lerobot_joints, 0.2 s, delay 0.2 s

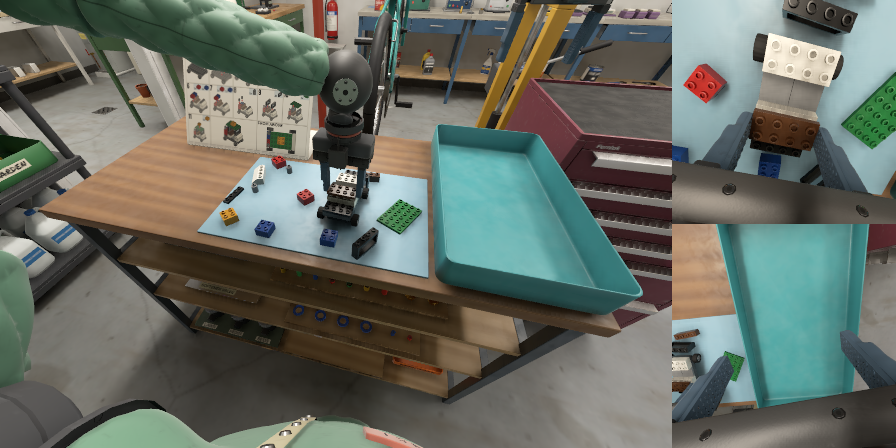R joints 120 52 -96 100 -69 104 -130, 736 -305 297, 0 0 -100, 0 -100 0, 110. L joints 121 34 -113 126 108 -72 73, 576 42 77, 0 0 -100, -20 -98 0, 63. Torso joints 506. Camera 142 7 416, 69 8 -72, 11 -99 0
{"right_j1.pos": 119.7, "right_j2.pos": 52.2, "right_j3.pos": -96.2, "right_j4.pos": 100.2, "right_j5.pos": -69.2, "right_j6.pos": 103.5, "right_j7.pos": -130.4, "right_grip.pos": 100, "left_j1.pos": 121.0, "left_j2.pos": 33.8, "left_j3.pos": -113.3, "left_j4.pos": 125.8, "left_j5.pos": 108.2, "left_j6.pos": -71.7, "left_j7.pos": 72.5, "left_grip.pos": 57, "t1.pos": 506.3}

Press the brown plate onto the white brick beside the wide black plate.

{"right_j1.pos": 119.7, "right_j2.pos": 52.2, "right_j3.pos": -96.2, "right_j4.pos": 100.2, "right_j5.pos": -69.2, "right_j6.pos": 103.5, "right_j7.pos": -130.4, "right_grip.pos": 100, "left_j1.pos": 120.6, "left_j2.pos": 33.7, "left_j3.pos": -113.6, "left_j4.pos": 125.8, "left_j5.pos": 107.7, "left_j6.pos": -71.4, "left_j7.pos": 73.1, "left_grip.pos": 48, "t1.pos": 506.3}
